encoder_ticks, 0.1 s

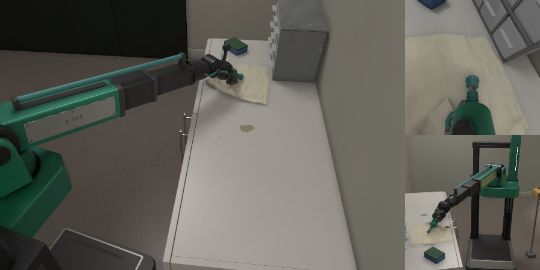R joints 30 82 96 128 -1 -28 136, 788 -428 860, 70 -41 -59, 0 -82 57, 40. Torso joints 570. Camera -308 -678 1617, 67 25 -69, 35 -94 -1
2390,2981,96,128,2042,1731,3590,40,570

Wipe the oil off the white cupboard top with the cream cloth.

2390,2972,97,128,2042,1739,3590,40,570
